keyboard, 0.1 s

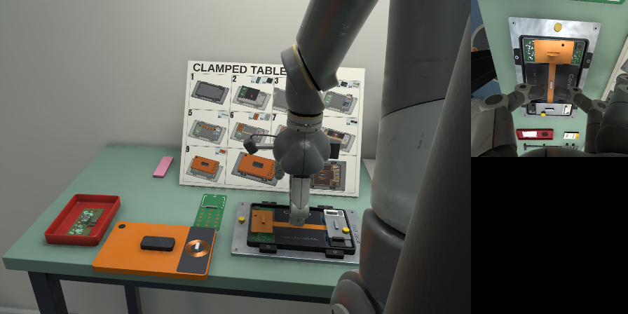R 124 421 598, 1 100 0, 9 0 100, 15, tips 0 -20 158, 30 122 159, 0 18 160, -30 119 162. Base. Camera 476, 1 46 89, 100 -2 0

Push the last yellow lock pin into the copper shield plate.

> a21 w4
